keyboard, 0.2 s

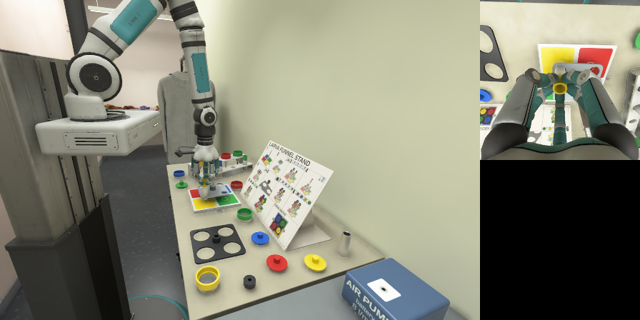R -131 361 805, -3 100 -1, 54 3 84, 19, tips 0 -18 146, 16 -6 146, 10 14 146, -10 14 146, -17 -5 146. Base. Camera 473, 1 32 95, 100 -2 0

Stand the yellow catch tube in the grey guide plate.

> f4 w1 x15
